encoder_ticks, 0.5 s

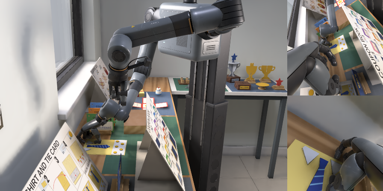R joints 5 13 -41 73 -25 -70 99, 494 -186 1, 0 0 -100, 68 -74 0, 25, tips 17 17 108, 26 74 109, 6 43 71, -13 40 63. L joints 85 69 -90 99 124 -67 -76, 540 205 334, 8 19 -98, 37 91 21, 10, tips 17 -28 107, 26 -65 109, 6 -44 74, -13 -40 67. Torso joints 830. Base. Camera 1070 1074 717, -55 -77 -32, -82 58 1
2110,2201,1581,2874,1762,1257,3180,25,17,17,108,26,74,109,6,43,71,-13,40,63,3014,2837,1029,3173,3455,1290,1187,10,17,-28,107,26,-65,109,6,-44,74,-13,-40,67,830,0,0,2048

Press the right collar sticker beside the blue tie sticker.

2106,2202,1582,2888,1761,1247,3173,19,18,20,108,26,70,109,6,44,72,-13,40,64,3014,2837,1029,3173,3455,1289,1187,11,18,-27,107,26,-66,109,6,-44,74,-13,-40,67,830,0,0,2048
